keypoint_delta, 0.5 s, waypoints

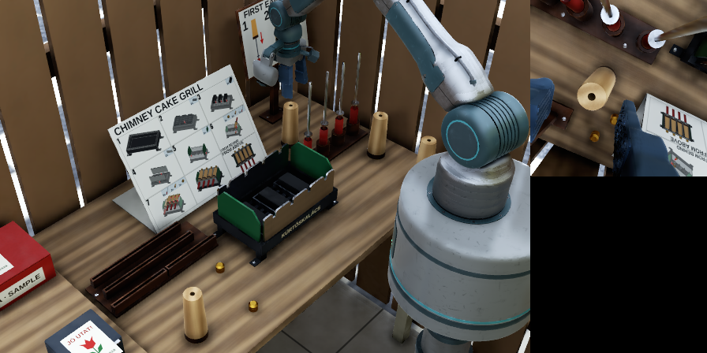R 62 1115 1670, 3 100 3, -57 4 -82, 60. Base. Camera 1325, 0 65 76, 100 0 0

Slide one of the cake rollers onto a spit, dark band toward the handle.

R496563513497499503499501502 B500500500
